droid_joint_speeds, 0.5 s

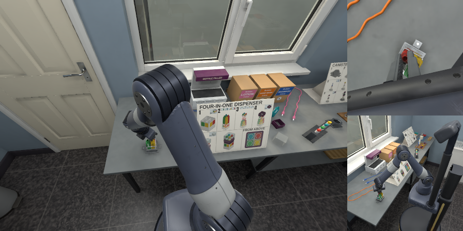R joints -38 45 92 -29 43 104, 464 221 104, 25 -24 -94, -70 -72 0, 12. Torso joints 531. Base. Head -6 49. Camera 19 147 774, 66 -7 -75, -10 -99 0

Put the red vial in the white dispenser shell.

[0.00, -0.01, 0.00, 0.00, 0.01, -0.01, 0.78, 0.000, 0.000, 0.000, 0.000, 0.00, 0.00]
